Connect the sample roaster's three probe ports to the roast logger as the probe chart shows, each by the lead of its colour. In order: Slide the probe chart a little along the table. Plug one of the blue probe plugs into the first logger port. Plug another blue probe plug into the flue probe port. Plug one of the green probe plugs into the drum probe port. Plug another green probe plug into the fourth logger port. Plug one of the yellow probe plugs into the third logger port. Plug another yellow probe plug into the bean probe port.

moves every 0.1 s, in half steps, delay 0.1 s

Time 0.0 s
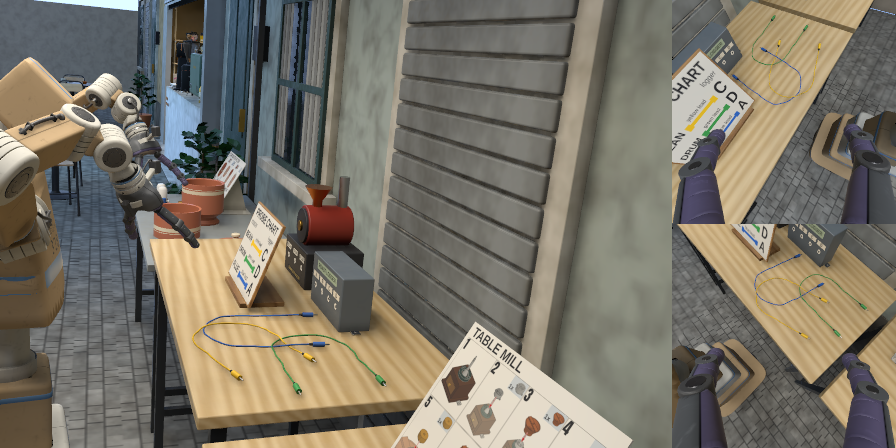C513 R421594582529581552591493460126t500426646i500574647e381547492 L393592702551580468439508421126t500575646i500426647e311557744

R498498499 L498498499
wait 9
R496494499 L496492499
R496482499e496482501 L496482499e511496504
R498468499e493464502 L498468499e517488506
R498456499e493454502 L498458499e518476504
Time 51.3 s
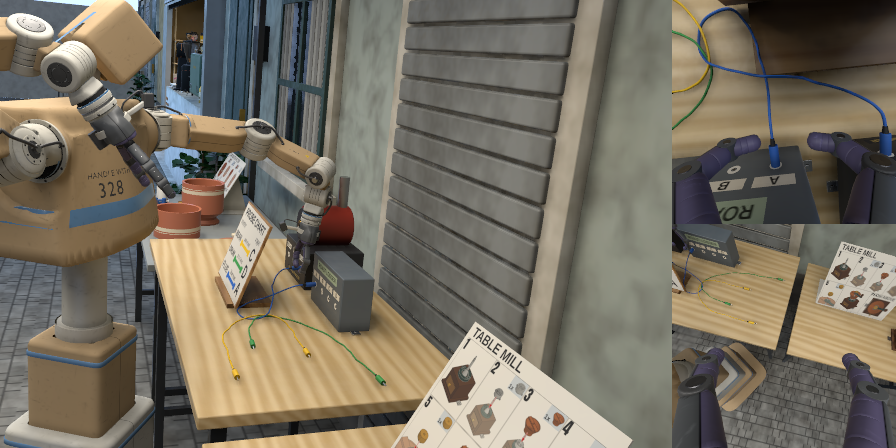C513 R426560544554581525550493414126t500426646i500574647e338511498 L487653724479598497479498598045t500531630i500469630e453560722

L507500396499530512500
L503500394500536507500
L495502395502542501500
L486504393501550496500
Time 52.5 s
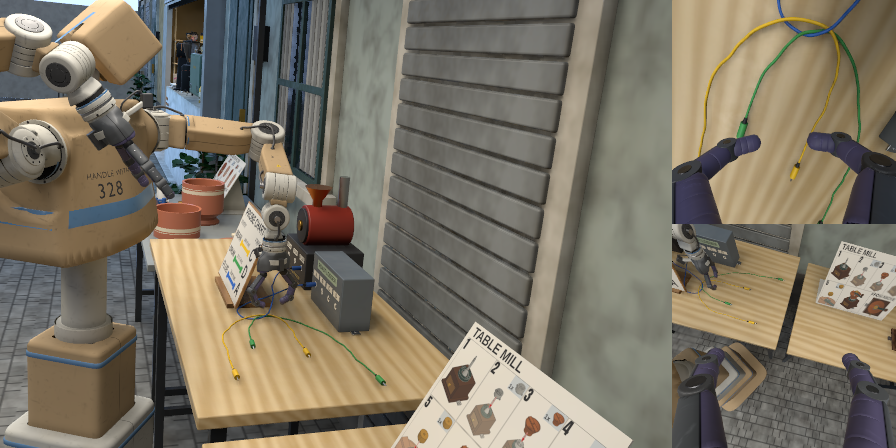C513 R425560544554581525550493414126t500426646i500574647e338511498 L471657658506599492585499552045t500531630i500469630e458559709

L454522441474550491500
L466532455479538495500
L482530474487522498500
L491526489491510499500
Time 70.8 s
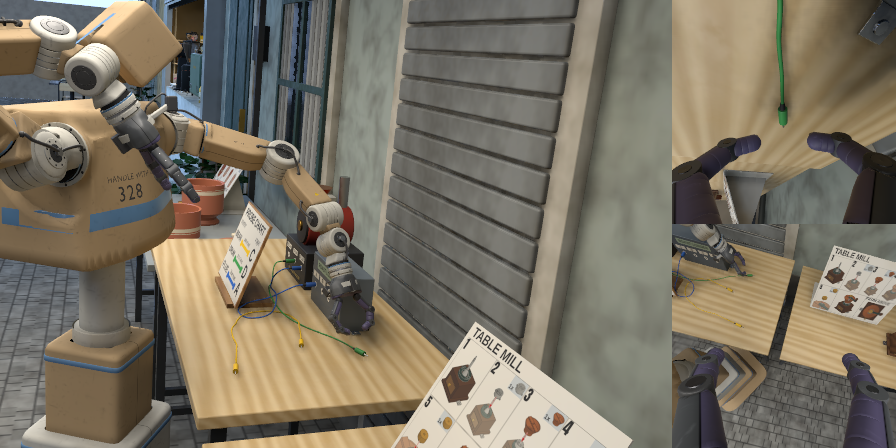C513 R437560540554581525550493414126t500426646i500574647e349511494 L528665650533586462576500565044t500531630i500470630e468570703

L507526490t500498500i500505500
L509534487500502500500t500497500
L509536484500502500500t500493500i500505500
L507532487500502500500t500495500i500505500
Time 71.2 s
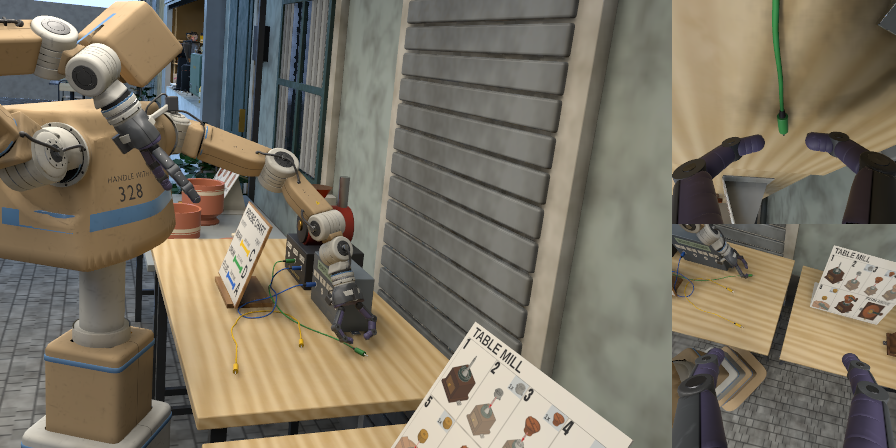C513 R437560540554581525550493414126t500426646i500574647e349511495 L530672647532587461577500564036t500527630i500474630e468577696

L503526492t500496500i500505500
L502518497t500498500i500505500
L501512498t500498500i500505500
Lt500497500i500505500
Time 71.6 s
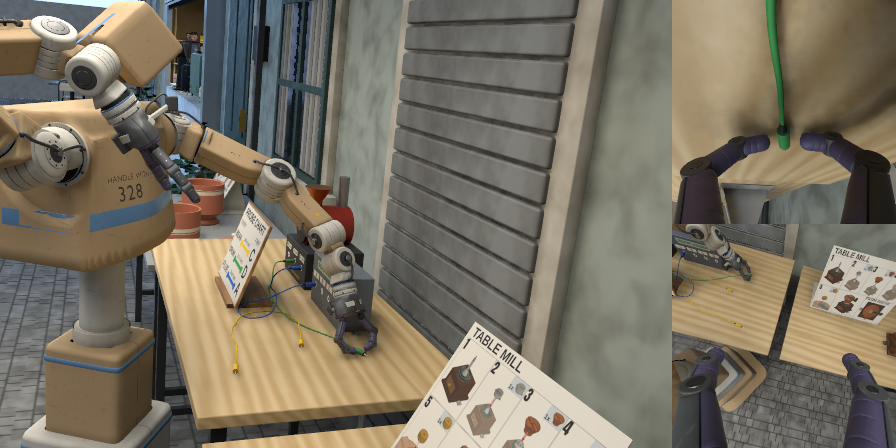C513 R437560540554581525550493414126t500426646i500574647e348511494 L531677645531587461577501564026t500523630i500480630e467581690

L497500500t500497500i500505500
Lt500496500i500505500
L496498502i500505500
Lt500497500i500505500
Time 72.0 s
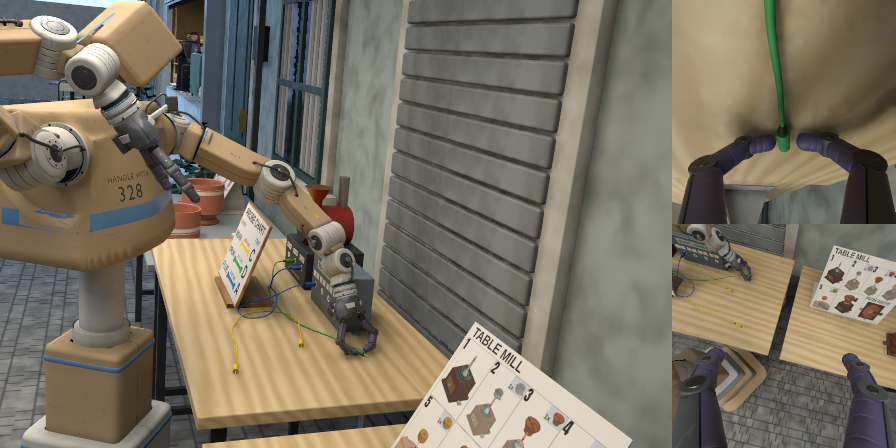C513 R437560540554581525550493414126t500426646i500574647e349511494 L531677645532587461577500564016t500519630i500486630e467582690

Lt500497500i500505500
Lt500496500i500505500
Lt500496500i500505500
Lt500501500i500501500
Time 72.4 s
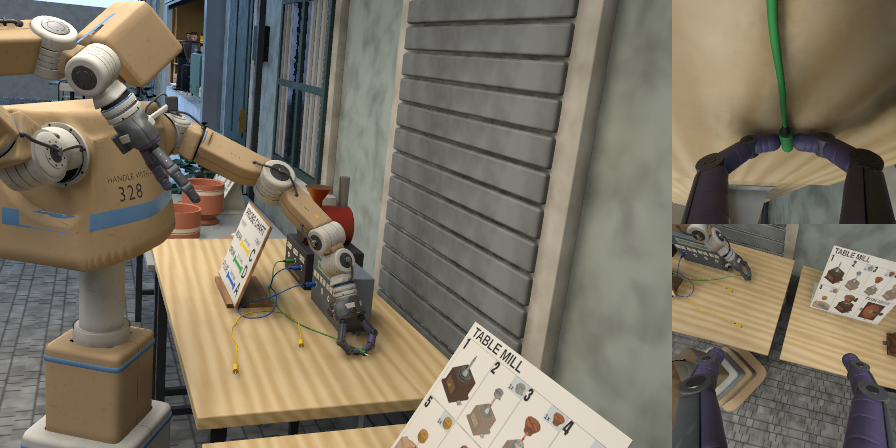C513 R437560540554581525550493414126t500426646i500574647e349511494 L531677645532587461577500564009t500516630i500490631e467582690

Lt500495497i500509494
Lt500489493i500518487
Lt500486492i500520485
Lt500491495i500514491
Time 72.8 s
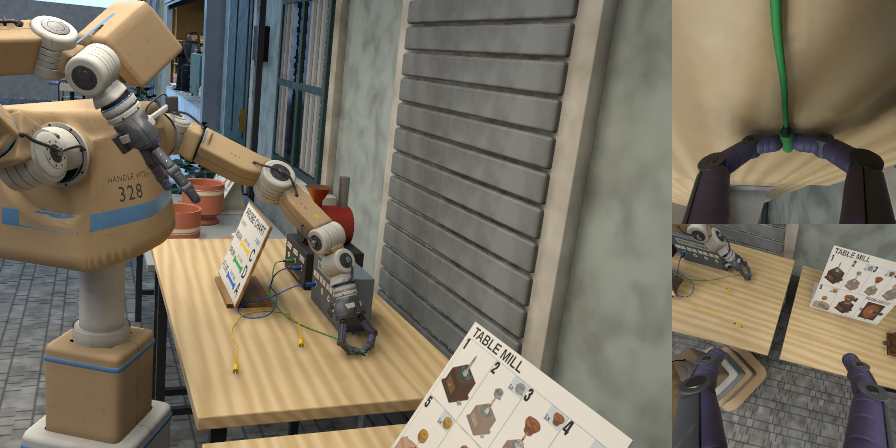C513 R437560540554581525550493414126t500426646i500574647e349511494 L531677645532587461577500564007t500515629i500491629e467582690

Lt500492497i500511494
hold
hold
hold
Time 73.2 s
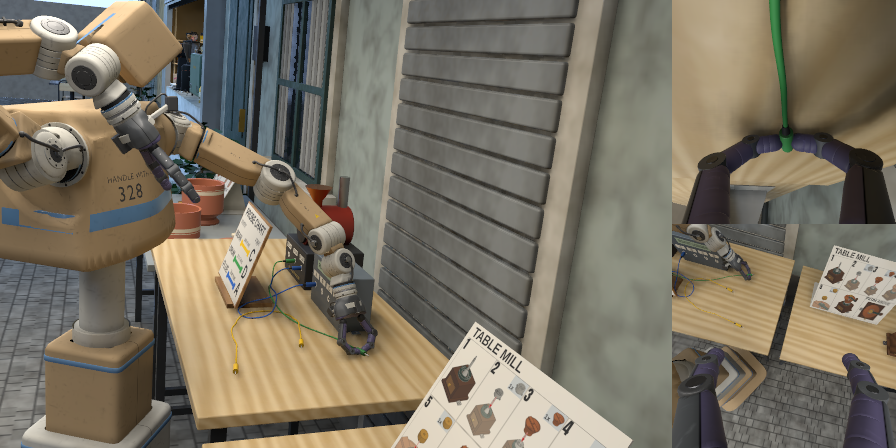C513 R437560540554581525550493414126t500426646i500574647e349511494 L531677645532587461577500564007t500515629i500491630e467582690

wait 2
L496482502
L494466501500498500500
L486450502500490500500
L475444504501480498500
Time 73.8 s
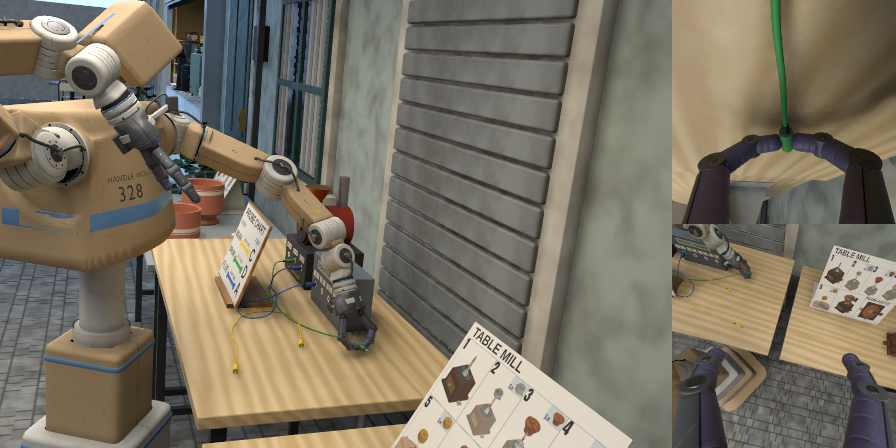C513 R437560540554581525550493414126t500426646i500574647e349511494 L530672645533587463575500566007t500515630i500491630e468576696

L460448511501468498500t500492495i500513492
L445462517503456500500t500490494i500515490e497470545
L433474531503444500500t500489493i500518488e493482540
L427484546502438501500t500487492i500520486e490496537
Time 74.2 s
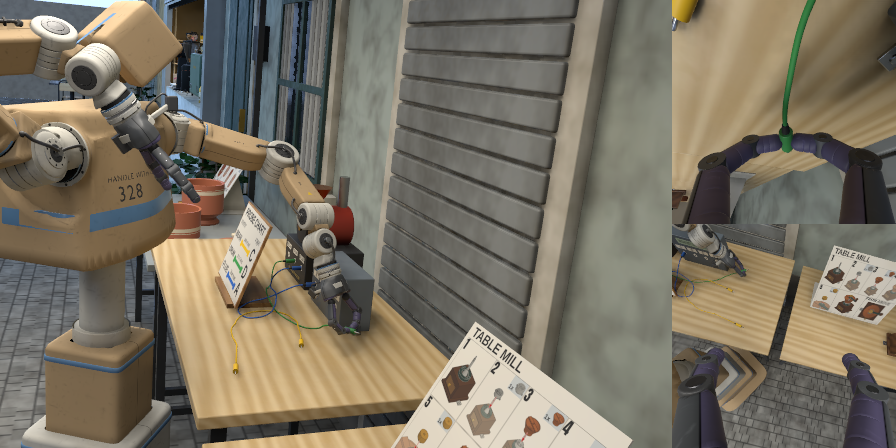C513 R437560540554581525550493414126t500426646i500574647e349511494 L520663649544587476552498586006t500515629i500491630e467570707

L427492563499434502500t500486491i500522484e488508531
L433496575499432502500t500484489i500524482e488510526
L447500587499432502500e489510522
L462504593499436502500
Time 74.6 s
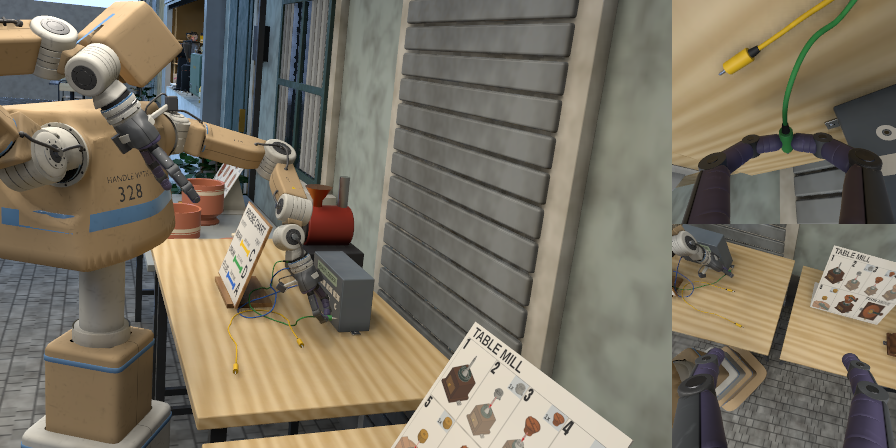C513 R437560540554581525550493414126t500426646i500574647e349511495 L507662665550587497506499600006t500514629i500491630e465571714

L478506588500444503500t500484490
L490506575500452503500
L499502556499466502500
L500500537499478502500t500486491i500522484
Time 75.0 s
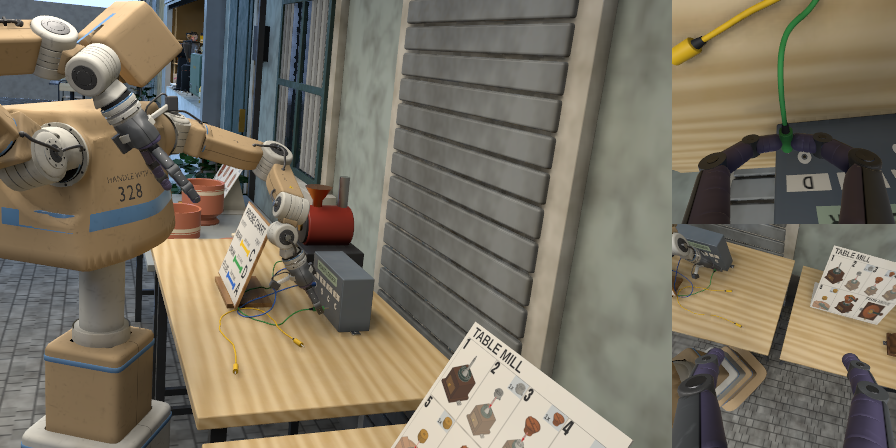C513 R437560540554581525550493414126t500426646i500574647e349511494 L504663680547587513473501596006t500514630i500491630e462573718

L498500520t500489493i500518488
L498500506502496501500t500493496i500512493
hold
hold
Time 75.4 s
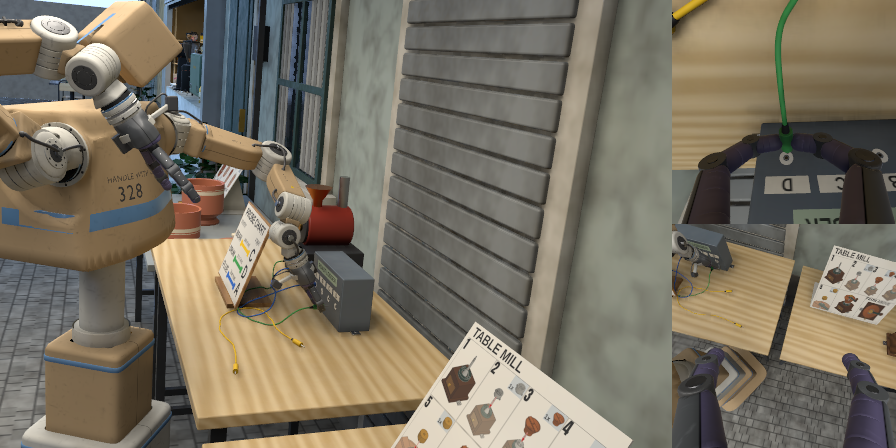C513 R437560540554581525550493414126t500426646i500574647e349511495 L504663683546588515468500595006t500515630i500491630e462573718

hold
hold
L500496503
L505498504498502503500
L509498504498504506500
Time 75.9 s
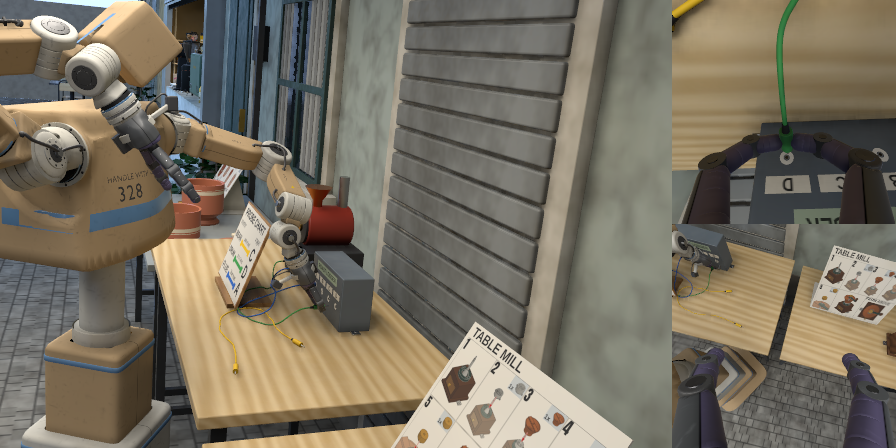C513 R437560540554581525550493414126t500426646i500574647e349511495 L505663683545588515469500595006t500515630i500491630e462572718

L510496503498504506500
L510496503
L509496504499502502500
L509498504
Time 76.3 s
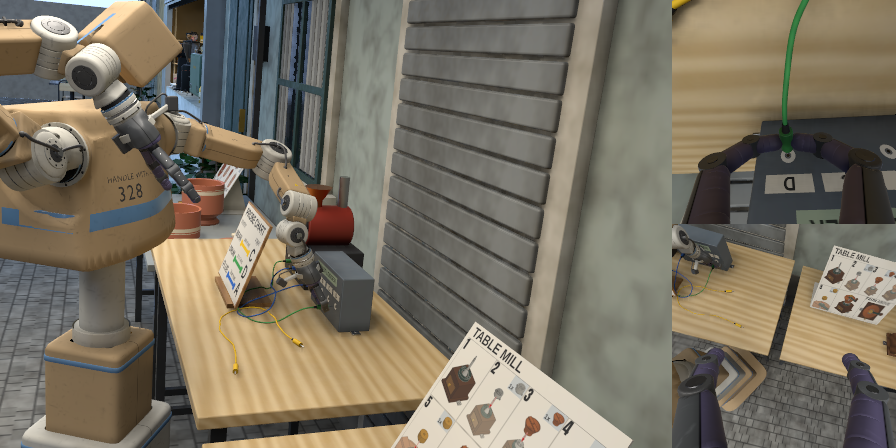C513 R437560540554581525550493414126t500426646i500574647e349511495 L508663684543590513471500596006t500515630i500491630e462572719

L509498504
L509496504
L509496504
L509496504
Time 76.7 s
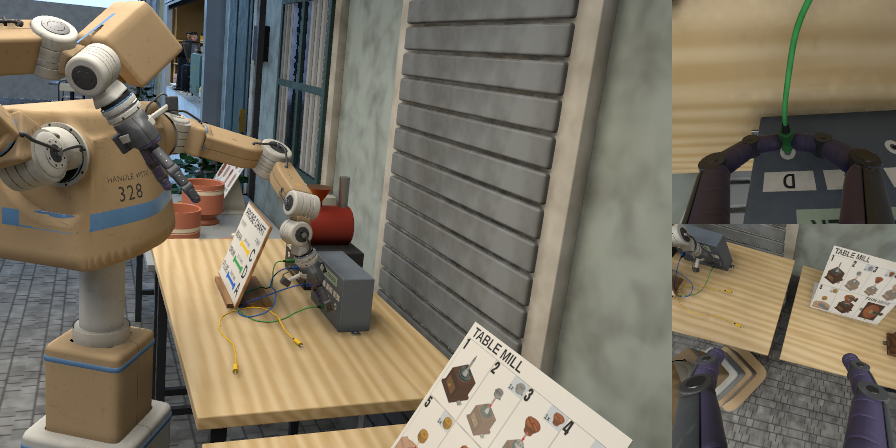C513 R437560540554581525550493414126t500426646i500574647e349511495 L510663685542590513471500596007t500515630i500491630e462571719

L511496505t500491495i500514492
L511496505t500490493i500517489
L508496503t500488492i500519487
Lt500486491i500521485
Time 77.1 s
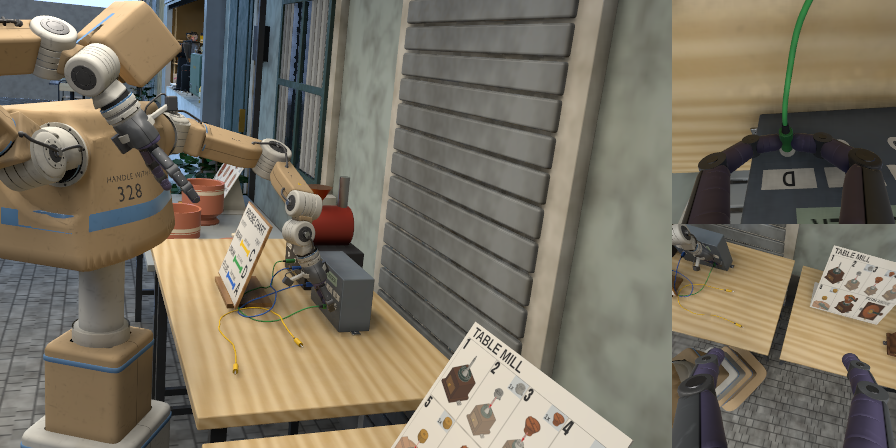C513 R437560540554581525550493414126t500426646i500574647e349511495 L511663685542590513471500596006t500515629i500491630e462571719

Lt500485490i500523483
Lt500484490i500524482
hold
L506496502
L509496504
L512496504
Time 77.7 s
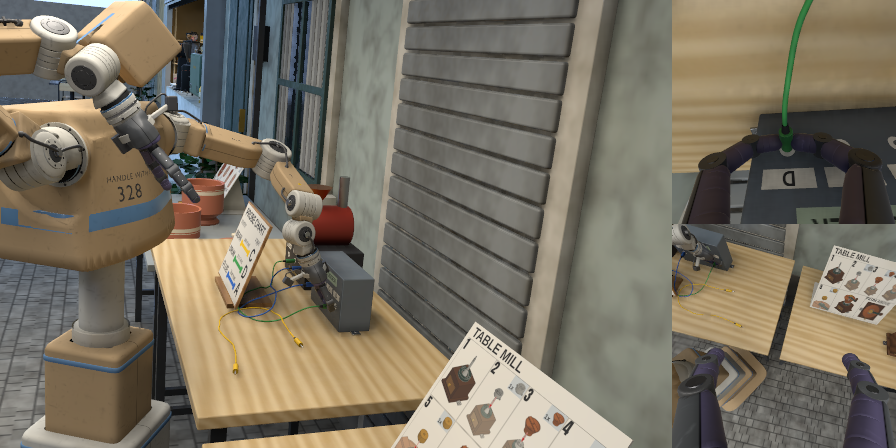C513 R437560540554581525550493414126t500426646i500574647e349511495 L511663685542590513471500596006t500514629i500491630e462571719

L514494505
L515494506
L515494506
hold
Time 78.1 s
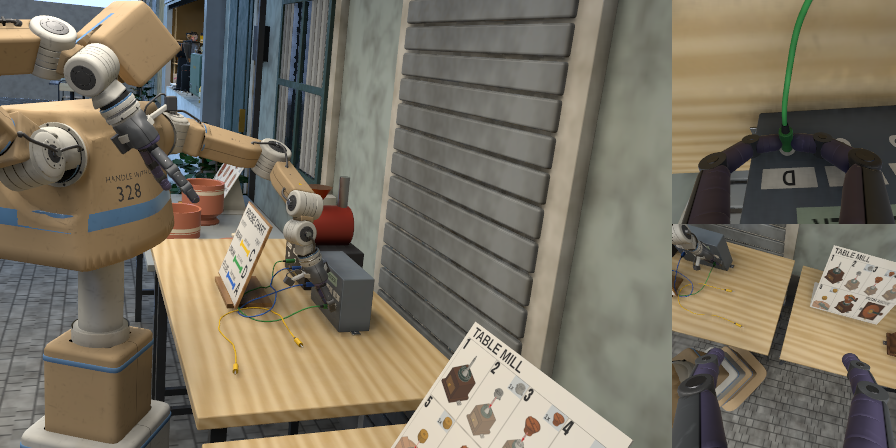C513 R436560540554581525550493414126t500426646i500574647e349510495 L512663685542590513471500596006t500514630i500491630e462571719

hold
L508494503
hold
L505494504
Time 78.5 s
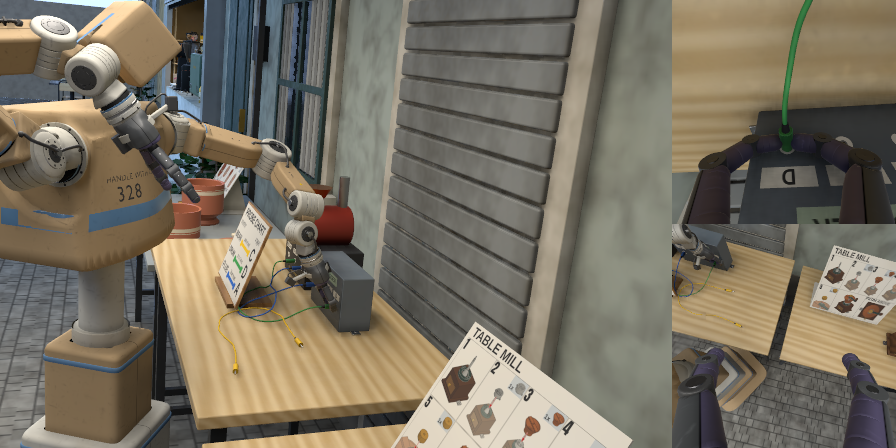C513 R437560540554581525550493414126t500426646i500574647e349510495 L512663685542590513471500596006t500514630i500491630e462571719

L497496500
L494496498
hold
Lt500487491i500520486
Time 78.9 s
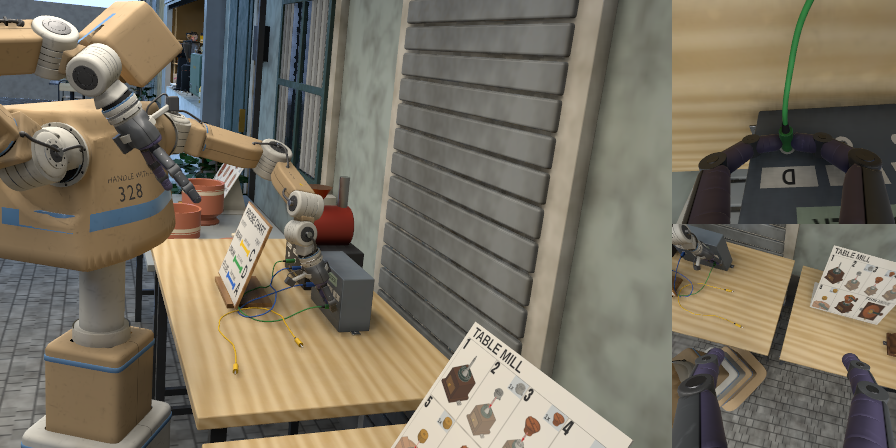C513 R437560540554581525550493414126t500426646i500574647e349511495 L512663685542590513471500596006t500514630i500491630e462571719

Lt500489493i500517489
Li500518488
Lt500487491i500520486
L496496499t500486490i500522484
Lt500492495i500513492
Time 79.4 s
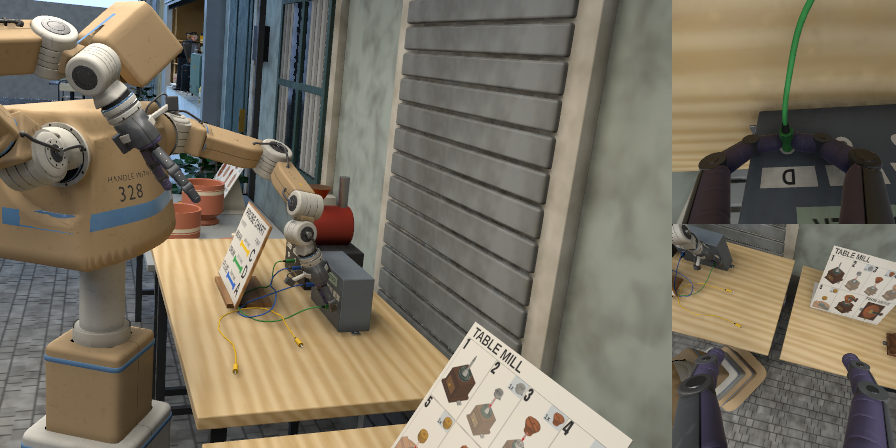C513 R437560540554581525550493414126t500426646i500574647e349511495 L512663685542590513471500596006t500515630i500491631e462571719

L499498502t500499500i500502500
L502498501t500502500i500498500
Lt500504500i500496500
L502498501t500509500i500488499
Lt500521501i500477499
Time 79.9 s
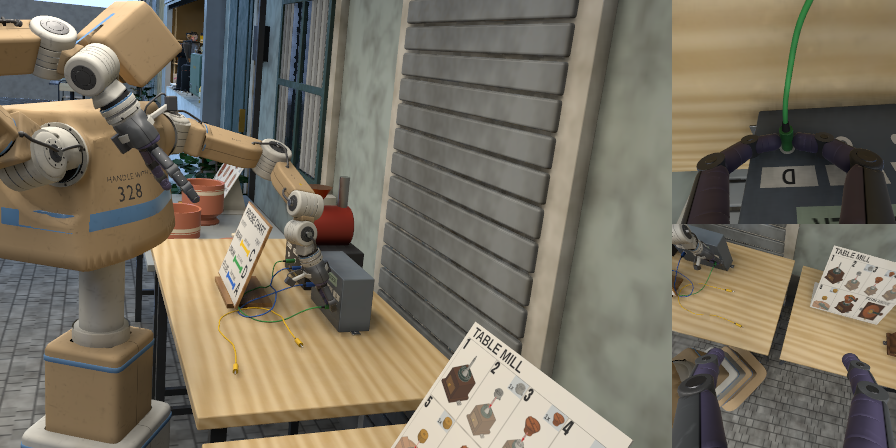C513 R436560540554581525550493414126t500426646i500574647e349511494 L513663685543590513471500596012t500518630i500489631e462571719

L497494500t500514501i500482500
L494490501t500507500
L493482500t500499500e503488500
L490474497i500499500e503484502
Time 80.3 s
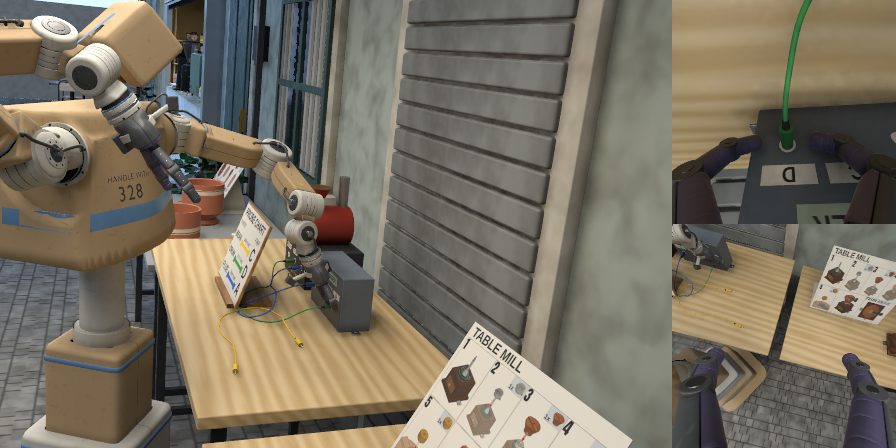C513 R437560540554581525550493414126t500426646i500574647e349511494 L512662685542590513471500596046t500533631i500470630e462570719

L482462494500504500500t500499499e500480510
L477452488500512500500t500499499e498474516
L471452482500524500500
L468464476500536500500
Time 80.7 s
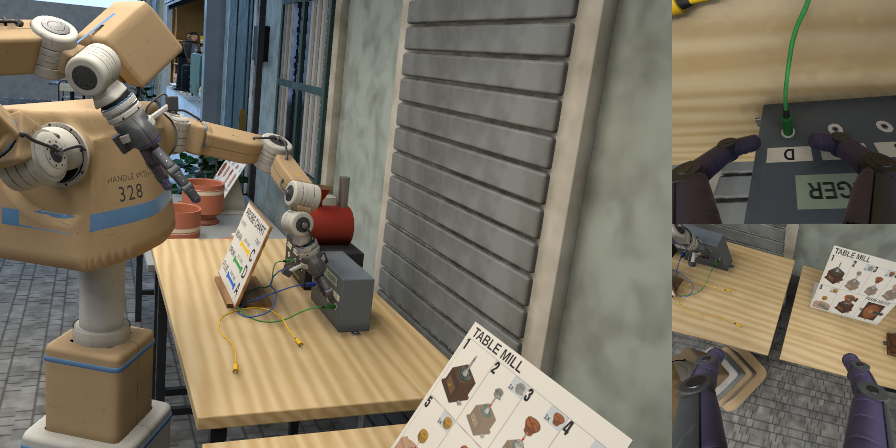C513 R437560540554581525550493414126t500426646i500574647e349511495 L509654683544589510477501597045t500531630i500469630e462565722

L467478471500550500500
L465492463500566500500
L465500460498578499500
L465506457497582500500
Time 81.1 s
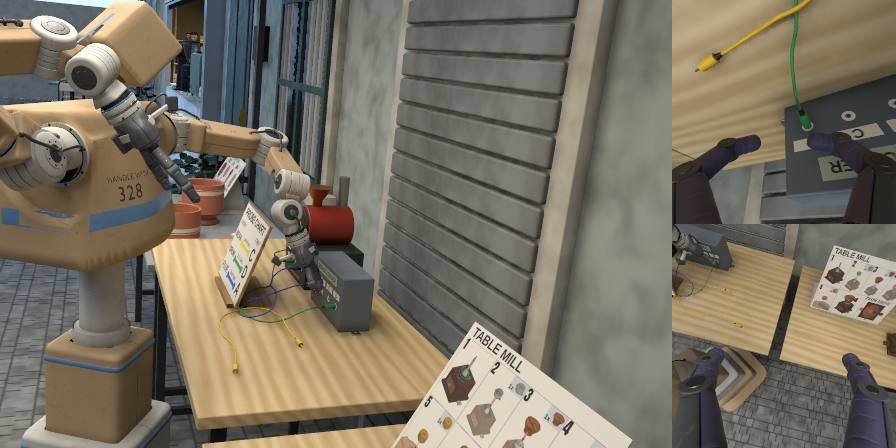C513 R437560540554581525550493414126t500426646i500574647e349511494 L502651676544589492518500598045t500531630i500469630e456564730

L466510455498584499500e480498528
L467516454497584498500
L469518458497578498500
L471522462497568498500
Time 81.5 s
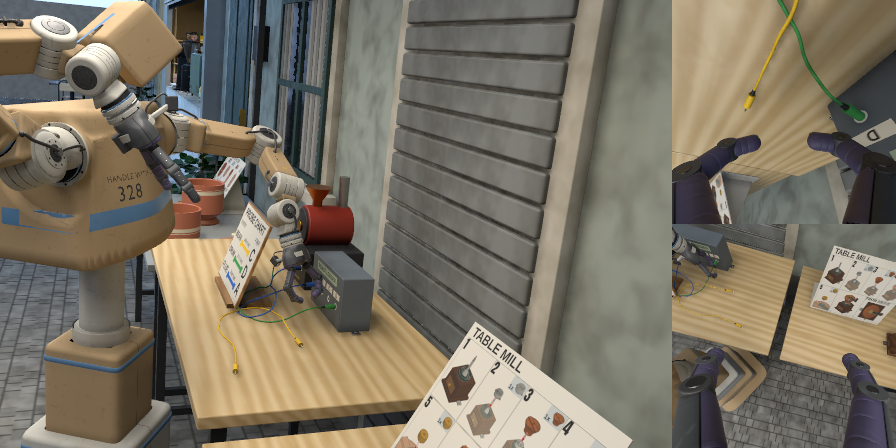C513 R437560540554581525550493414126t500426646i500574647e349511494 L495654666533589468570500572045t500531630i500469630e454565733

L477528466497556498500
L486536472498542499500
L491540479498528499500
L496536485498514499500
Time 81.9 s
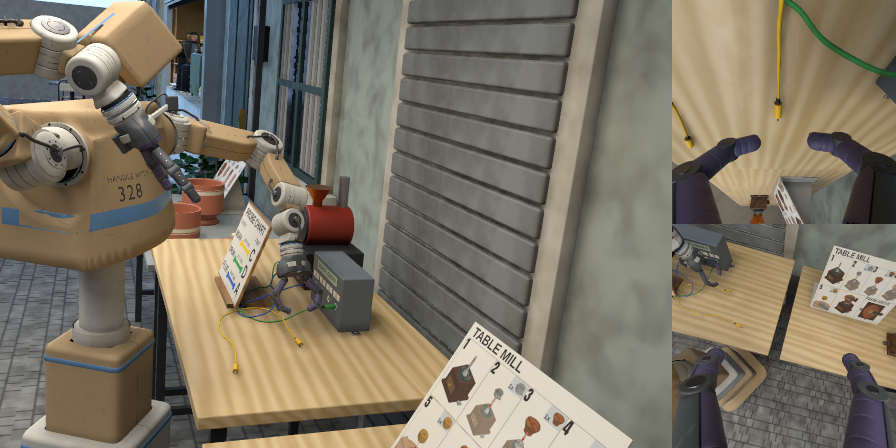C513 R437560540554581525550493414126t500426646i500574647e349511495 L491661659519588457591500541045t500531630i500469630e456569729

L499524492
hold
L497500500500500500500
hold
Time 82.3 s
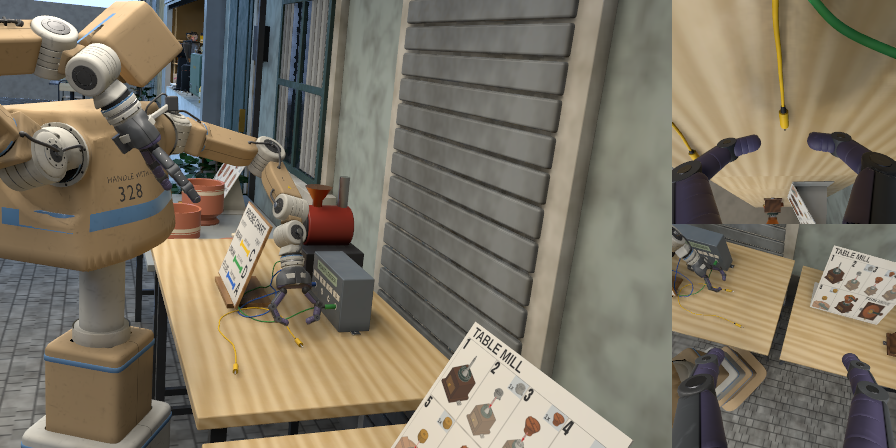C513 R437560540554581525550493414126t500426646i500574647e349511495 L491666657518588456593500537045t500531630i500469630e457571728

hold
L502510494500498500500t500493500i500505500
L505522486
L506532482500498500500i500505500
L505534484t500497500i500505500
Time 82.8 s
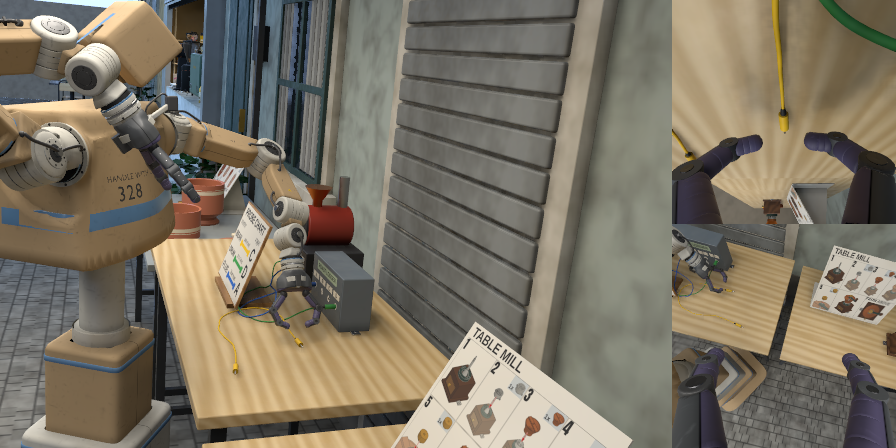C513 R437560540554581525550493414126t500426646i500574647e349511495 L491669655517588456593500538035t500525630i500473630e458574725

L503532485t500498500i500505500
L501524491t500503500i500505500
L501518496i500505500
L500512497i500505500
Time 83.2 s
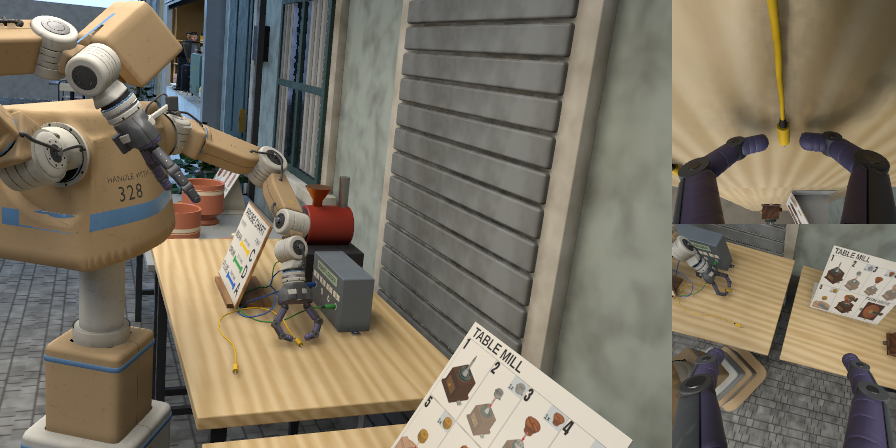C513 R437560540554581525550493414126t500426646i500574647e349511495 L493676652518588456592501538029t500525630i500478630e459579721

Li500505500
L499500502i500505500
L499500502500498500500i500505500
Li500505500
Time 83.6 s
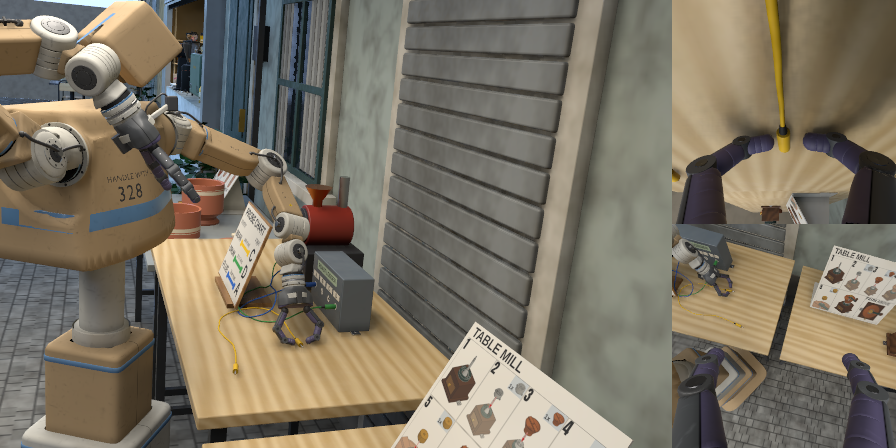C513 R437560540554581525550493414126t500426646i500574647e349511494 L493677652518588456592500539025t500527629i500484630e459579720

Li500505500
Li500505501
Li500505501
Li500505500
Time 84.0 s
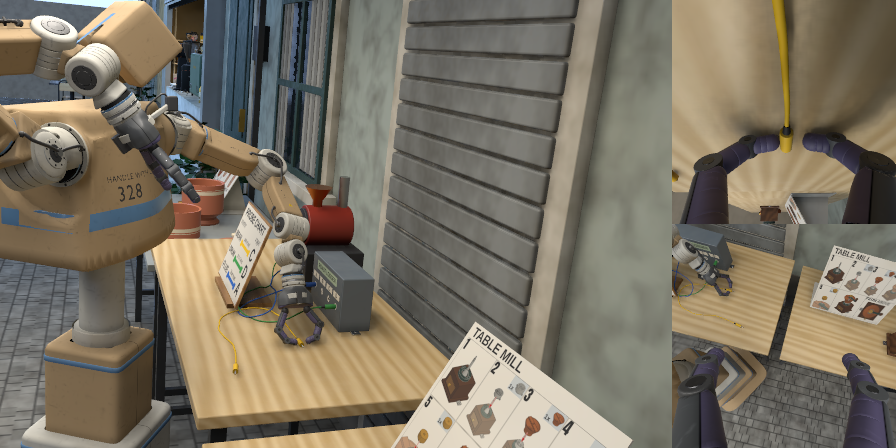C513 R437560540554581525550493414126t500426646i500574647e349511495 L493677652518588457592500539020t500526629i500490630e459579720

Li500505500
Lt500493499i500505497
Lt500486496i500513491
Lt500480492i500520484
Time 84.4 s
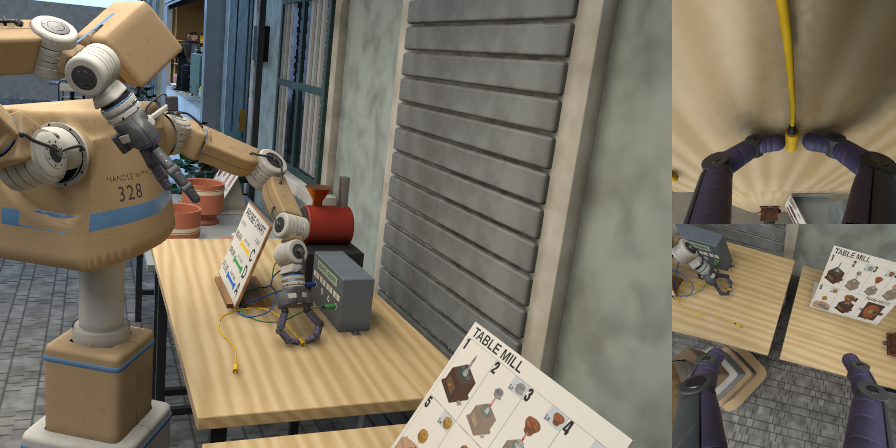C513 R437560540554581525550493414126t500426646i500574647e349511495 L493677652518588457592500539011t500523629i500495629e459579720

Lt500484493i500519486
Lt500487494i500517488
Lt500485493i500520486
Lt500484492i500522483
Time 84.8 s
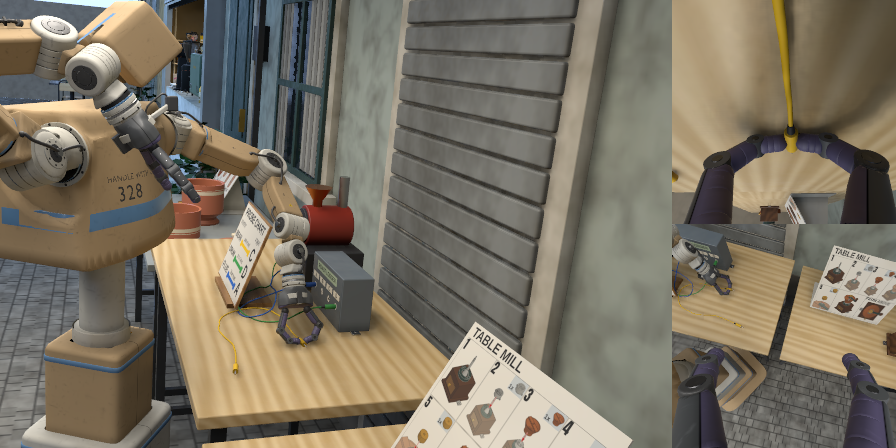C513 R437560540554581525550493414126t500426646i500574647e349511495 L493677652518588457592500539007t500519629i500495629e459579720

Lt500483491i500523481
hold
L497496500
L497484500
L498468503500498500500t500485491i500522482e504476508
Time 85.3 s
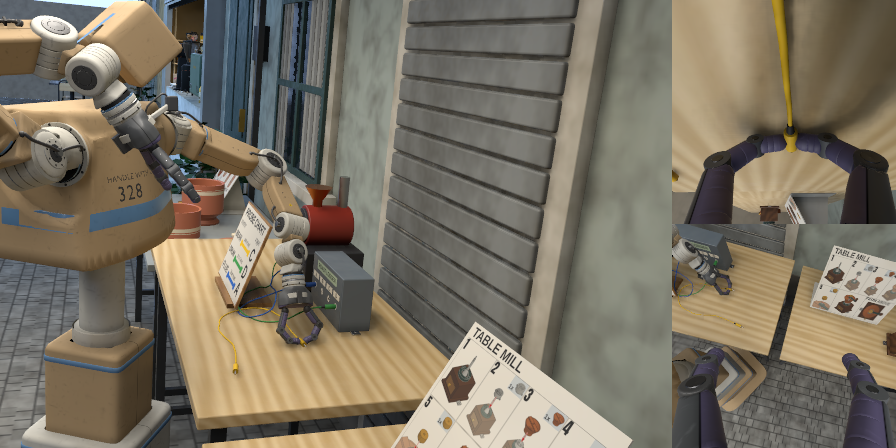C513 R437560540554581525550493414126t500426646i500574647e349511495 L493677652518588457592500539006t500519630i500495630e459579721

L499446512503492500500t500489494i500518487
L501430523503482500500t500493496i500513491
L503426547506466502500t500492496
L506432566508452503500t500490495i500516489
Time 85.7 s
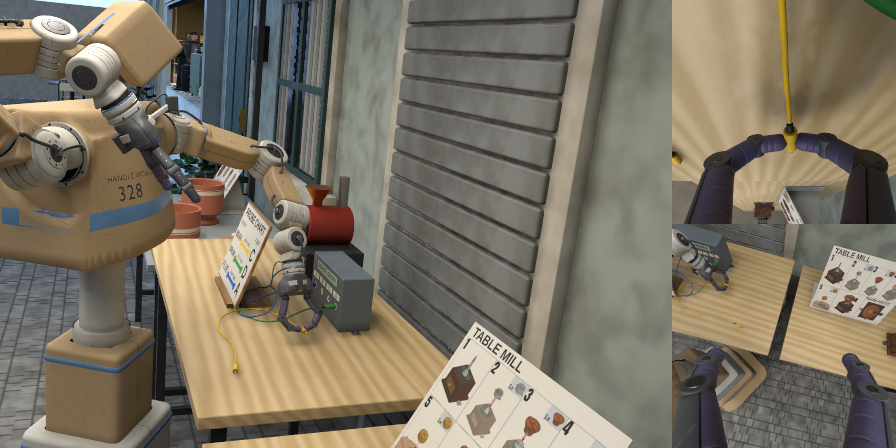C513 R437560540554581525550493414126t500426646i500574647e349511494 L493665656522589460588499548006t500519630i500495630e457570727

L507442579509442504500t500489494i500518487
L508454585508436506500t500487493i500520485
L509468586508434506500t500485491i500522482
L509478583508432506500t500484490i500524480
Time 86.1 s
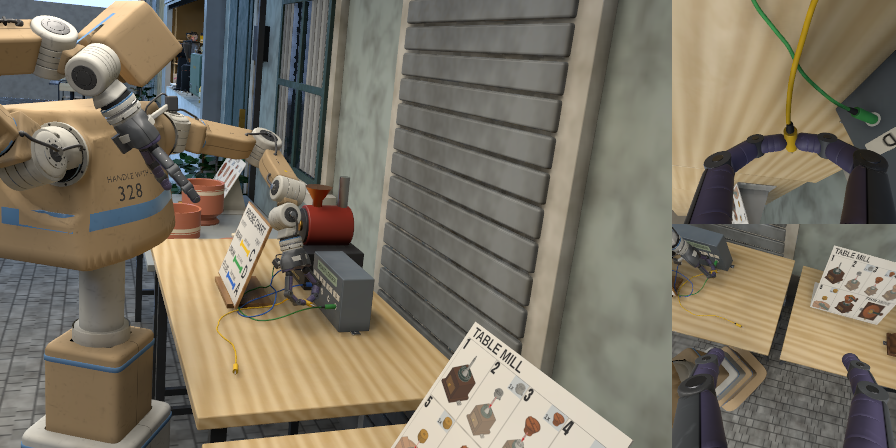C513 R437560540554581525550493414126t500426646i500574647e349511494 L495654673533592477560498580006t500519630i500495630e452564735

L507492579505430504500e498488503
L506506574503430500500
L507518565502430497500
L507528552499432494500
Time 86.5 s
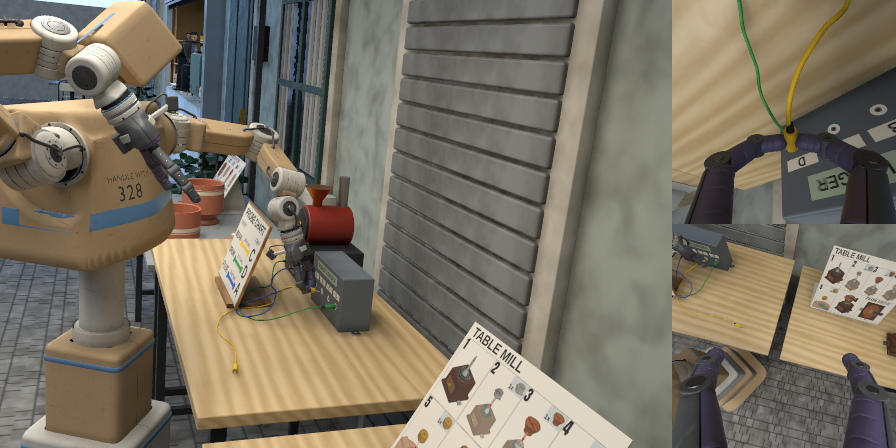C513 R437560540554581525550493414126t500426646i500574647e349511495 L497654690538592497515497599006t500519630i500495630e452564736

L508534533497440490500
L510536517498452489500
L507528507500466490500
L503516502499478492500
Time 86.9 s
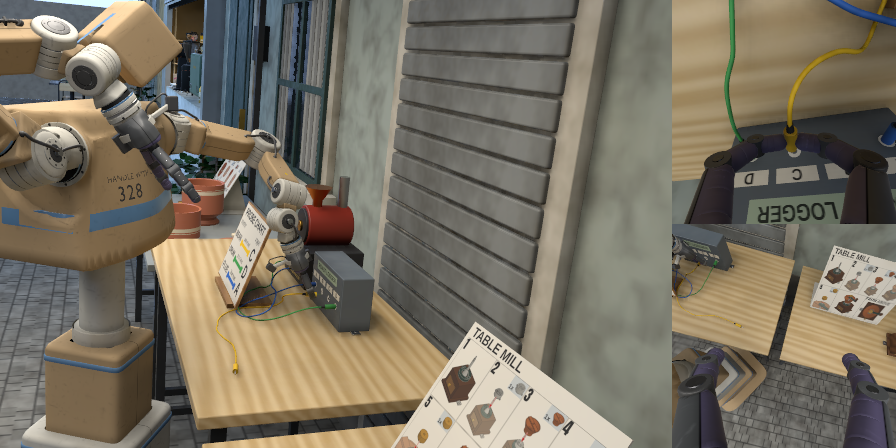C513 R437560540554581525550493414126t500426646i500574647e349511495 L499662696542590512475499597006t500519630i500495630e454569732

L500506500t500485491i500522482
L500500500t500489494i500517487
Lt500493496i500512491
hold
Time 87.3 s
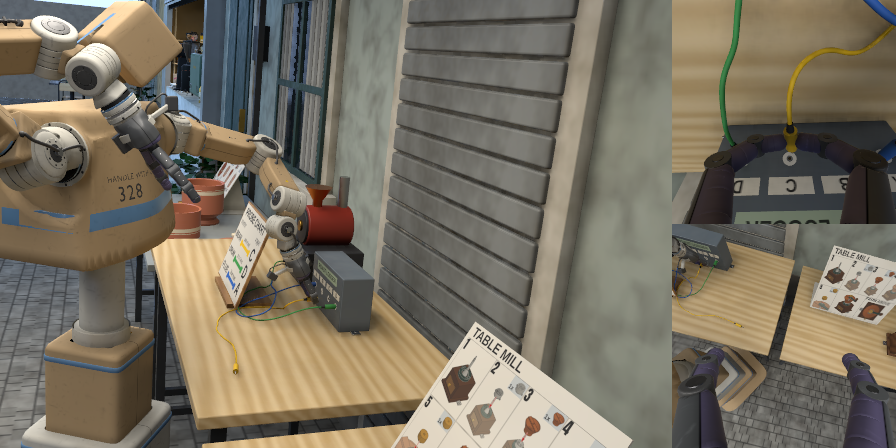C513 R437560540554581525550493414126t500426646i500574647e349511495 L500663696544589514468500595006t500519630i500495630e455571731

hold
Li500512492
hold
L498498499
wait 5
L500496500499500502500
L506496502499502502500
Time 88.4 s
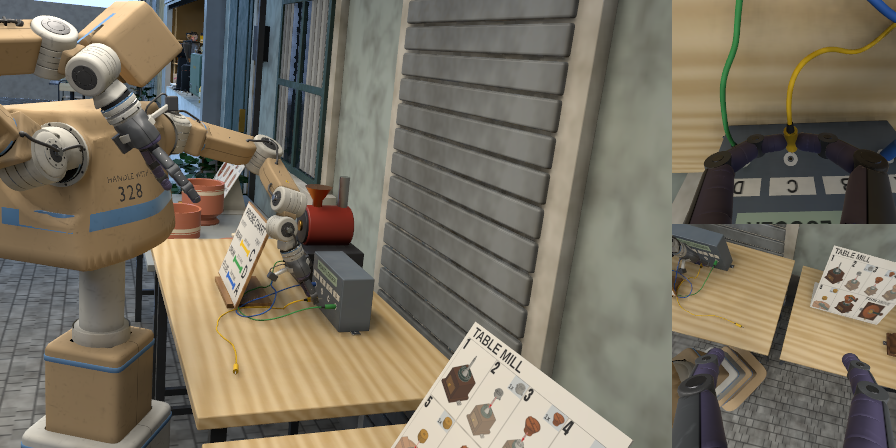C513 R437560540554581525550493414126t500426646i500574647e349511494 L500663696544589514469500595006t500519630i500496630e455571731

L509496504500502503500
L511496505499502504500
L510496503
L509496504
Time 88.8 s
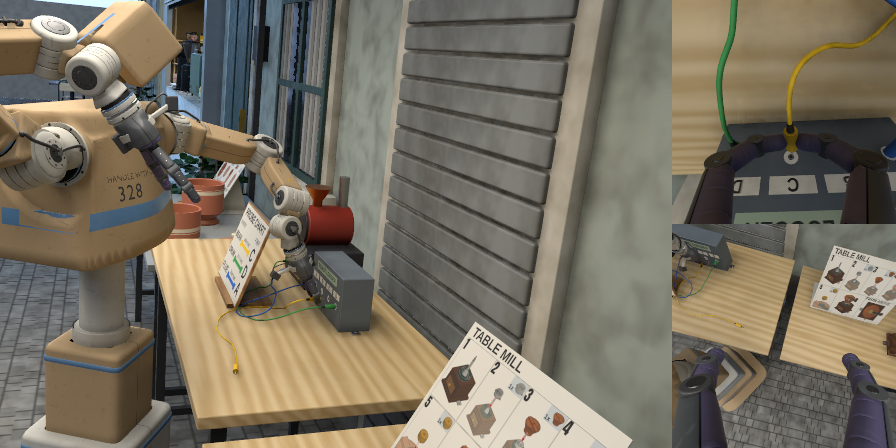C513 R437560540554581525550493414126t500426646i500574647e349511495 L502663697541590513470500595006t500519630i500496630e455570731

L508496503
L509496504
L509498504
L509498504
